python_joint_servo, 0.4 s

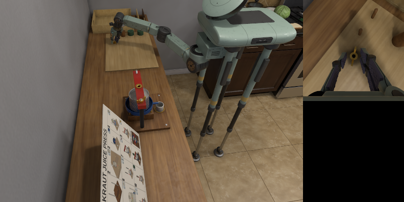R joints 67 99 -83 46 -101 81 32, 778 -547 39, 25 -32 -91, -80 -60 0, 38. Torso joints 612. Base. Camera 709 1066 907, -11 -69 -71, -99 15 1
arm.servo_j([1.162, 1.728, -1.443, 0.794, -1.770, 1.413, 0.564])
arm.gripper.move(0.038)
torso.move(0.612)
base.move(0.000, 0.000, 0.000)

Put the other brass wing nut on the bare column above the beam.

arm.gripper.move(0.011)
